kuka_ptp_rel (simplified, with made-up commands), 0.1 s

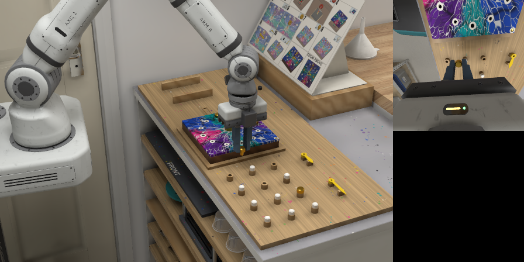R joints 19 33 109 0 39 62, 538 -169 92, -1 0 -100, 99 16 -1, 16. Torso joints 555. Base. Camera 115 -1494 952, 20 84 -51, 97 -24 -2

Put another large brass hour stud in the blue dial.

PTP_REL {A1 -2.50, A2 -1.51, A3 3.04, A4 0.03, A5 -1.51, A6 2.48}
GRIP(0.0)
